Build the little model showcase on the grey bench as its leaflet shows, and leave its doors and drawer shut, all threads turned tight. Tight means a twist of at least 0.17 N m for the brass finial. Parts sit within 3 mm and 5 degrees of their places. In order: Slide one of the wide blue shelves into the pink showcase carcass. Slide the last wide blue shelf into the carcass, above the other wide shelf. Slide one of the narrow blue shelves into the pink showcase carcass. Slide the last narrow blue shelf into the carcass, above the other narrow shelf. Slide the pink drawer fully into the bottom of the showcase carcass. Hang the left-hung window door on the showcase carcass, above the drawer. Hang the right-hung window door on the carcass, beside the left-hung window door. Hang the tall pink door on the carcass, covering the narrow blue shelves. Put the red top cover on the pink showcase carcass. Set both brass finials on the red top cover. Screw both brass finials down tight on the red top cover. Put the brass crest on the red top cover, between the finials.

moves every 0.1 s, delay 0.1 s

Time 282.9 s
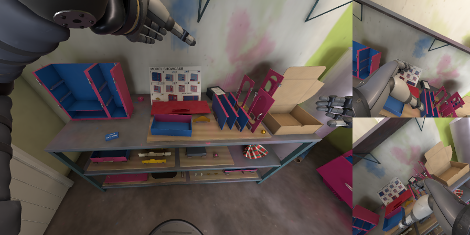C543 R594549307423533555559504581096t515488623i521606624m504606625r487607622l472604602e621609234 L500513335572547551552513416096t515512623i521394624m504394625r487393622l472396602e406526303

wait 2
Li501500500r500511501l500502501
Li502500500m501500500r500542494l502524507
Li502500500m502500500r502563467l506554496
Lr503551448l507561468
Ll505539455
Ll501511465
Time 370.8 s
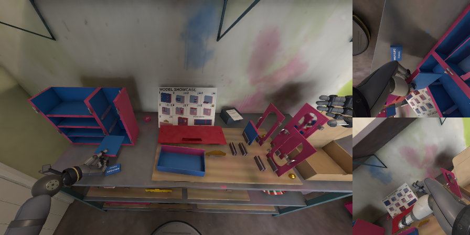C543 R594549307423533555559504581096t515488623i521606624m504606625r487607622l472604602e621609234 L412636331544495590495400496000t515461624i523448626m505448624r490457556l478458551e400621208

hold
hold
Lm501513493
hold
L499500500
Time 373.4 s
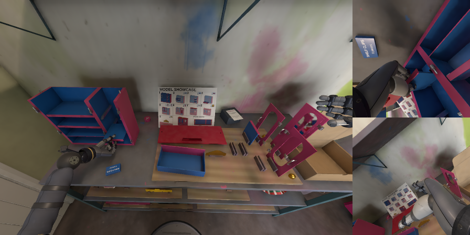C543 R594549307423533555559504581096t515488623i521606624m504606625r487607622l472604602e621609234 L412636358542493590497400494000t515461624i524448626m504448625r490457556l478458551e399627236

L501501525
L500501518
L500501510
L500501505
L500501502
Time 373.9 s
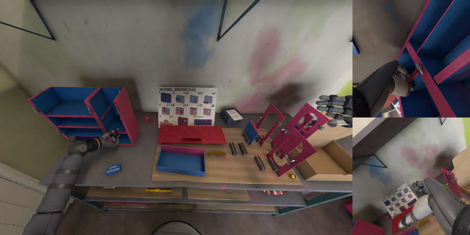C543 R594549306423533555559504581096t515488623i521606624m504606625r487607622l472604602e621609234 L413637368542494590497400494000t515461624i524448626m504448625r490457556l478458551e400627244

L500500501
Lt505465481i494521489m501513492
hold
Lt503473487i496516493m501510494
Lt501490497i498505498m500503499
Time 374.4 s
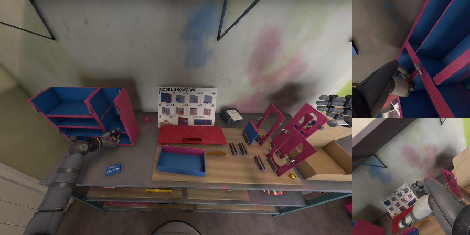C543 R594549307423533555559504581096t515488623i521606624m504606625r487607622l472604602e621609234 L413637369542493590497400494000t515461624i525449626m505448625r490457556l478458551e400627245

Lt499500500i499499500m499499500
Lt499502500i498497500m498498500
Lt499503500i499497500m498497500
Lt500503500i500496500m499496500
Lt500511499i500485500m500488500r500500503l500501501
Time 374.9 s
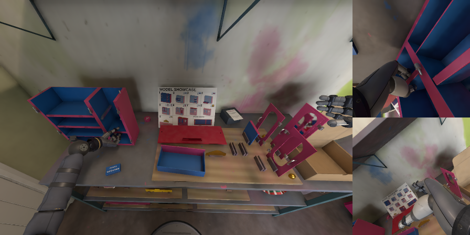C543 R594549307423533555559504581096t515488623i521606624m504606625r487607622l472604602e621609234 L413637369542493590497400494004t515464625i524445626m504445625r490457556l478458551e400627245

Lt500517500i500483500m501481501r500501504l501502505
Lt500514500i499484500m502484501r500502507l500501504
Li499492499m502491500r500501504l500501503
Lr500499503l500500502
Lr500500502
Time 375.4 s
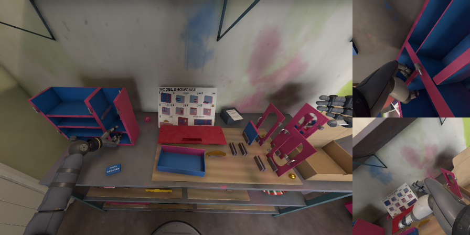C543 R594549307423533555559504581096t515488623i521606624m504606625r487607622l472604602e621609234 L413637369542493590498400494040t515481625i523426625m506426625r490459563l478460556e400627245

Ll501500502
Lr500500502
Lr500500502l500500502
L500501497r500501501
L500501494r500501501
L500501487l501501501
L500501481
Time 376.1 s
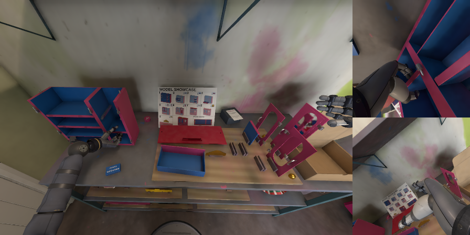C543 R594549307423533555559504581096t515488623i521606624m504606625r487607622l472604602e621609234 L413638367542493590497400494041t515481625i523426625m506425625r490460566l478460559e400627242

L500501475501501501500
L501499471501503502500e493496471
L505496471502505503500e491493472
L509493473503507505500
L513489477504510508500
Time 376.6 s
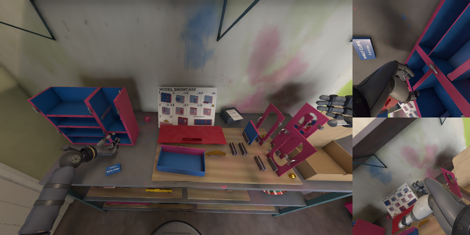C543 R594548307423533555559504581096t515488623i521606624m504606625r487607622l472604602e621608234 L415637352547493588501400492041t515481625i523426625m506425625r490460566l479461560e397625227

L517487481505512510500
L522486486506512512500
L527485489506512513500
L533485493506511513500
L537487497505510513500
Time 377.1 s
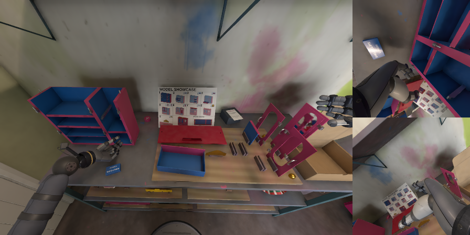C543 R594548307423533555559504581096t515488623i521606624m504606625r487607622l472604602e621608234 L425630344564496577517403481041t515481625i523426625m506425625r490460566l479461560e394622223

L537489500505509512500
L534491502504508510500
L526494502503506507500
L517496502502504504500
L508498501
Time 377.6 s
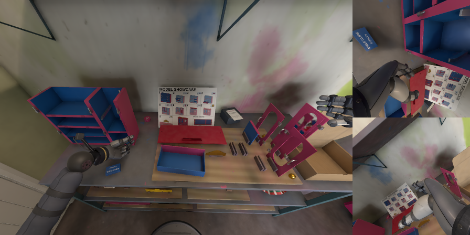C543 R594548307423533555559504581096t515488623i521606624m504606625r487607622l472604602e621608234 L444625343575505565533411469041t515481625i523426625m506425625r490460566l479461560e395624230

hold
L500500499500500500500
hold
hold
B500500494
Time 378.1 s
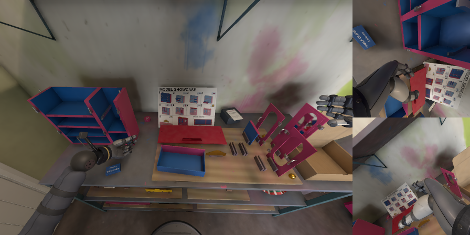C543 R594548307423533555559504581096t515488623i521606624m504606625r487607622l472604602e621608234 L446625343576505565533411468041t515481625i523426625m506425625r490460566l479461560e396624230

B500500484
B500500471
R501500499 L501500500 B500500460
L502500501 B500500451
R501500499 B500500442
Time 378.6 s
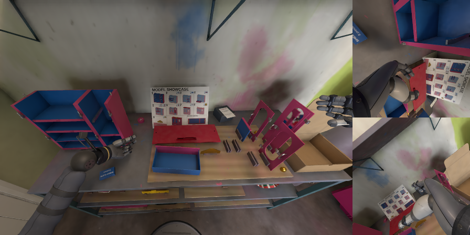C543 R594548306423533555559504581096t515488623i521606624m504606625r487607622l472604602e622608231 L446625343576505565533411468041t515481625i523426625m506425625r490460566l479461560e396624233

R501500499 B500500435
B500500429
B500500425
B500500422
B500500422
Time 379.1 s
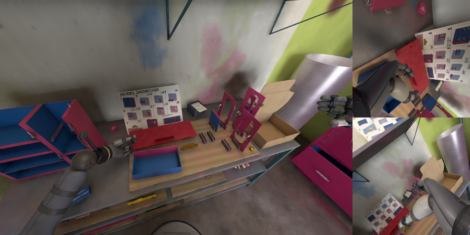C543 R594548306423533555559504581096t515488623i521606624m504606625r487607622l472604602e622609230 L446625343576505565533411468041t515481625i523426625m506425625r490460566l479461560e396624234

B500500423
B500500426
B500500430
B500500437
B500500445
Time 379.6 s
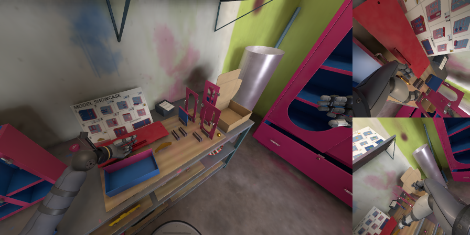C543 R594548306423533555559504581096t515488623i521606624m504606625r487607622l472604602e622609231 L446625343576505565533411468041t515481625i523426625m506425625r490460566l479461560e396624233

B500500454
B500500463
R499500501 B500500474
L499500499 B500500486
R498500501 L498500499
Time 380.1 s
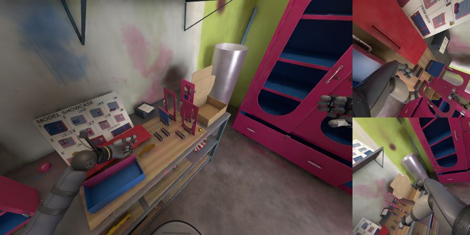C543 R594549306423533555559504581096t515488623i521606624m504606625r487607622l472604602e621609233 L446625343576505565533411468041t515481625i523426625m506425625r490460566l479461560e396624231

hold
hold
hold
hold
L501500502501502502500t500496500i500502500m500503500
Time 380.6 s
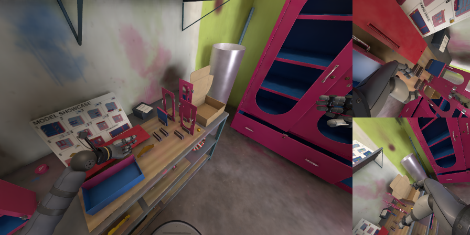C543 R594549307423533555559504581096t515488623i521606624m504606625r487607622l472604602e621609234 L446625343576505565533411468041t515481625i523426625m506425625r490460566l479461560e395624230

L501500505502504505500t501494499i500501500m500502499
L502500509502506508500t501483496i500507499m500507498r500500498l500500498
L504500512503509511500t500497499i500501500m500501500r499500500l500499500
L505499514504511513500t501489498i500506499m500506499r500500498l500499498
L506499514505511514500t499508502i500499501m500498501r500500501l500500501
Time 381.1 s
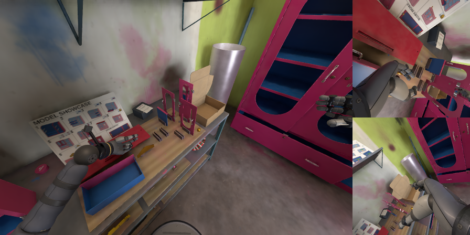C543 R594549307423533555559504581096t515488623i521606624m504606625r487607622l472604602e621609234 L447625347582514556541418460026t515471623i523430625m506430624r490460565l479461559e393622236

L506499515505511514500
L505499515504511514500
L505499514504511514500
L506499514505512514500
L506499515505512514500
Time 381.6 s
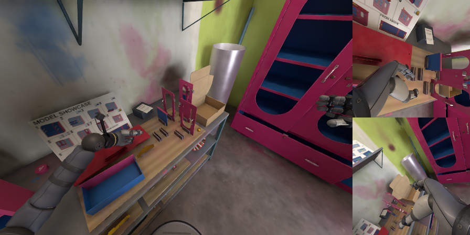C543 R594549307423533555559504581096t515488623i521606624m504606625r487607622l472604602e621609234 L451625355586534538551436442033t515477624i523429626m506429625r490460566l479461560e388617252

L506499515504511514500
L507499514504511514500
L507499514505511514500
L507499514505511514500
L507499514505511514500
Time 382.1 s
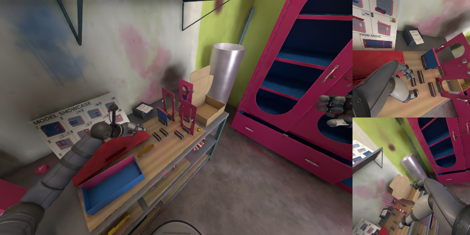C543 R594549307423533555559504581096t515488623i521606624m504606625r487607622l472604602e621609234 L455626362581554524551456426033t515477624i523429626m506429625r490460566l479461560e389613265

L507499514505511514500
L507499514504511514500
L507499514504511514500
L507499514505511513500
L507499514505511513500
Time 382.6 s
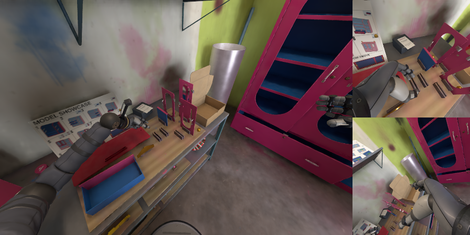C543 R594549307423533555559504581096t515488623i521606624m504606625r487607622l472604602e621609234 L458626370568572513543475413033t515477624i523429626m506429625r490460566l479461560e393609276

L507499514505511514500
L507500513504511514500
L507500512504510512500
L505500509503507509500
L503500506502505506500
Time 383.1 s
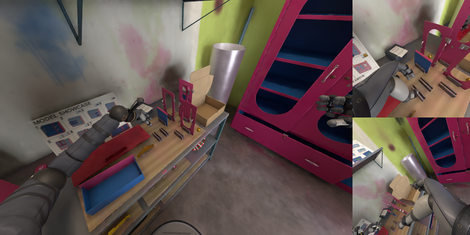C543 R594549307423533555559504581096t515488623i521606624m504606625r487607622l472604602e621608234 L461627376552585508529491405033t515477624i523429626m506429625r490460566l479461560e397605285

hold
hold
hold
L501499501501501502500
L502499503502502504500
L504500506502505506500
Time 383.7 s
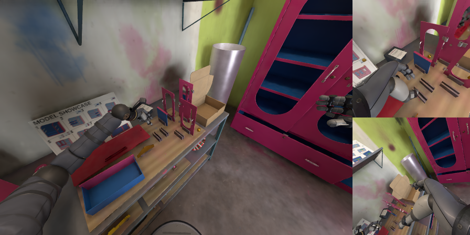C543 R594549307423533555559504581096t515488623i521606624m504606625r487607622l472604602e621609234 L461627377549587508526494404033t515477624i523429626m506429625r490460566l479461560e398605287

L505500509503507509500
L507500511504509511500
L508500512504510513500
L507500512504510514500
L508499512505511513500
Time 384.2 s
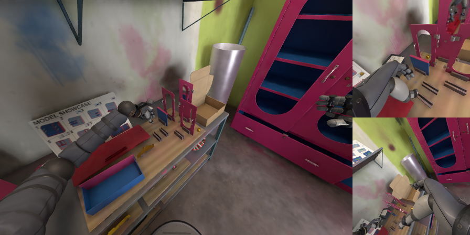C543 R594549307423533555559504581096t515488623i521606624m504606625r487607622l472604602e621609234 L464627383532595507512503401033t515477624i523429626m506429625r490460566l479461560e403601294

L508500513505511513500
L507500513505511513500
L507501512504511513500
L508501512504510514500
L508500512505510514500e510489512
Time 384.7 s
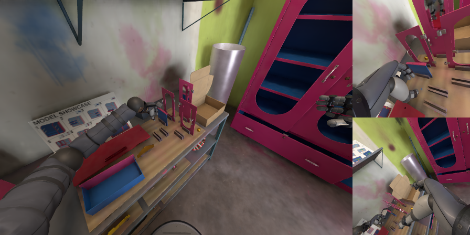C543 R594549307423533555559504581096t515488623i521606624m504606625r487607622l472604602e621609234 L467627390509599511489512401033t515477624i523429626m506429625r490460566l479461560e409597300

L508500512505511513500
L507501512504511513500
L507501511504511513500
L508501511505511513500
L508501512505511513500
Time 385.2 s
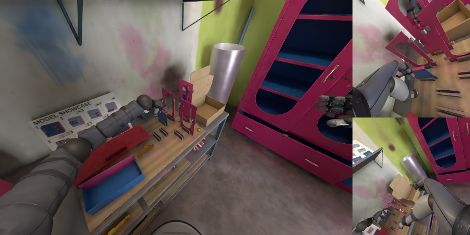C543 R594549307423533555559504581096t515488623i521606624m504606625r487607622l472604602e621609234 L470628396489598518468514406033t515477624i523429626m506429625r490460566l479461560e414593305

L507501512505511513500
L506501511505510513500
L507502511504510513500
L507502512504511514500
L508501512505511513500
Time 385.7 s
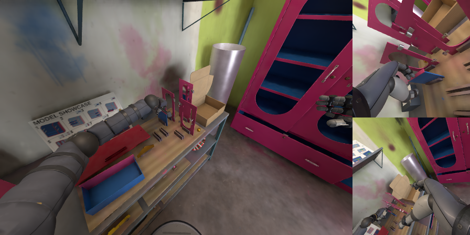C543 R594549307423533555559504581096t515488623i521606624m504606625r487607622l472604602e621609234 L473628403470590531447511416033t515477624i523429626m506429625r490460566l479461560e420589309

L507501511505511513500
L506501509504509512500
L505501508503508510500
L503502506502506507500
L502501504502504504500
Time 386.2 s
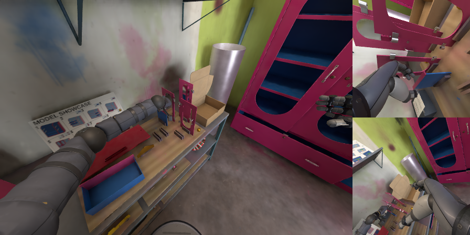C543 R594549307423533555559504581096t515488623i521606624m504606625r487607622l472604602e621609234 L477629409457579544430502428033t515477624i523429626m506429625r490460566l479461560e427587312

hold
hold
hold
L499503501
L498508502
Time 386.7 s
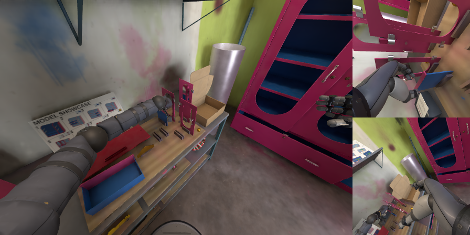C543 R594549307423533555559504581096t515488623i521606624m504606625r487607622l472604602e621609234 L477629411456577547428501431033t515477624i523429626m506429625r490460566l479461560e428586312

L497514503
L495518504
L495520504500500501500
L496519504
L497513503
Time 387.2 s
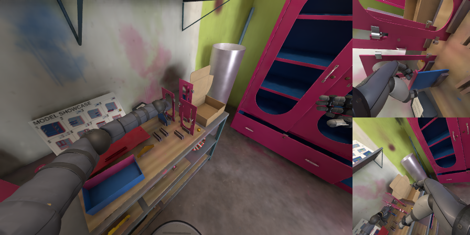C543 R594549307423533555559504581096t515488623i521606624m504606625r487607622l472604602e621609234 L475639413455576547428500431033t515477624i523429626m506429625r490460566l479461560e431590311

L498508501
L499504500
hold
hold
Lt500495500i500505500m500503500
Lm500504500
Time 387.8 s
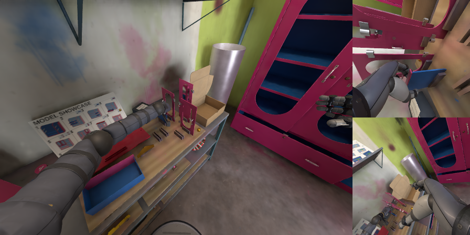C543 R594549307423533555559504581096t515488623i521606624m504606625r487607622l472604602e621609234 L474641413455576547428500431032t515477624i523430626m506429625r490460566l479461560e431590311

Lt500495500i500506500m500504500
L499500500t500496500i500506500m500504500
Lt500496500i500506500m500504500
Lt500496500i500506500m500504500
L500500500t500496500i500506500m500504500
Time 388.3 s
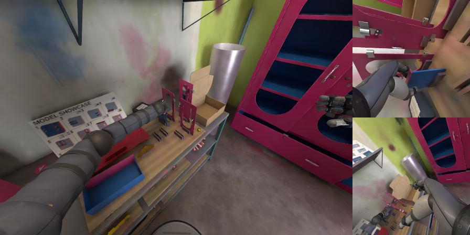C543 R594549307423533555559504581096t515488623i521606624m504606625r487607622l472604602e621609234 L474641413455576547428500431016t515469624i523440626m506436625r490460566l479461560e431590311

Lt500496500i500506500m500504500
Lt500496500i500506499m500504500
Lt500496500i500506499m500504500
Lt500496500m500504500
Lt500495500i500499500m500504500
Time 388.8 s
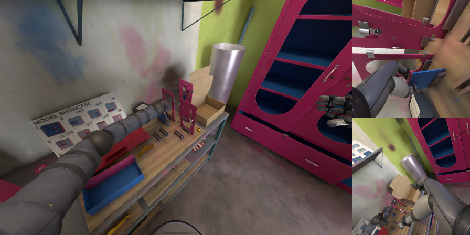C543 R594549307423533555559504581096t515488623i521606624m504606625r487607622l472604602e621609234 L474641413455576547428500431004t515464625i524447625m506442625r490460566l479461560e431590311

Lt500501500i500499500m500504500
Lt500501500m500504500
Lm500505500
Lt501493498i499503499m500502499
Lt502478492i498510496m500507495r500500498l500500498
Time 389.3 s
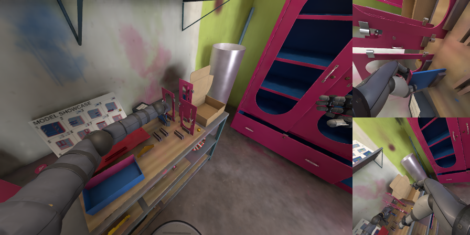C543 R594549307423533555559504581096t515488623i521606624m504606625r487607622l472604602e621609234 L474641413455576547428500431002t515464625i524446625m506447625r490460566l479461560e431590311

Lt504467485i496515493m499512492r500500497
Lt504466482i496517491m498515490l501500497
Li496518492m498516491r500500497l501499497
Lt505468483i498518491r500500497
Lr500500497l500500498
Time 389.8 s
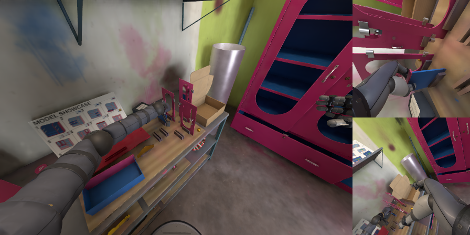C543 R594549307423533555559504581096t515488623i521606624m504606625r487607622l472604602e621609234 L474641413455576547428500431000t515460624i523447625m507447624r490460562l479460556e431591311

Li496518491r500500497l500500498
L500499500
L500497500i496517492r500499497l500499498
L500493499
L500487499
L500482499t503467483r499499499l500499498e493489503
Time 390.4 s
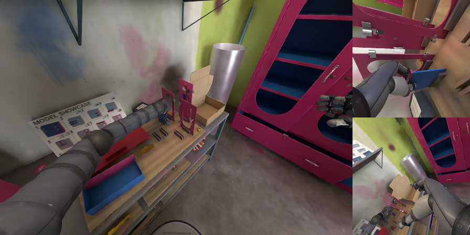C543 R594549306423533555559504581096t515488623i521606624m504606625r487607622l472604602e621609233 L474638413455576547428500431000t516460624i525448625m506447624r490459558l479459552e430590311

L499477495499500499500
L499474490498499497500
L500476481496497495500r500499499
L503480473495496493500
L506488467494495490500
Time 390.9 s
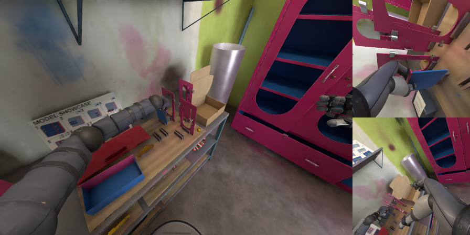C543 R594549307423533555559504581096t515488623i521606624m504606625r487607622l472604602e621609234 L475626405460581542430502428000t516460624i525448625m506447625r490458556l478459551e421586311

L509496462493494488500
L512503460493493487500
L513508460494493487500
L510511463495493488500
L507510468496494489500e488512488
